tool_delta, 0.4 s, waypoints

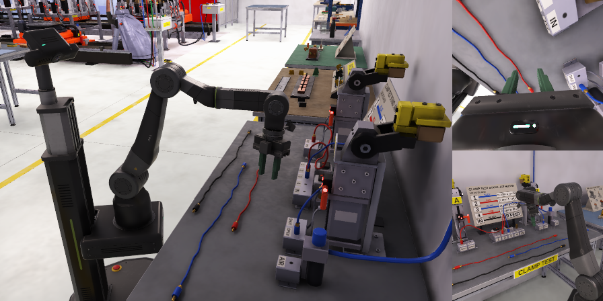R 133 576 1075, -8 99 -9, 75 0 -66, 40. Base. Camera 1548, 0 42 91, 100 1 0

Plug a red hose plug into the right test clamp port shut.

R417500536491458473500 B500500500
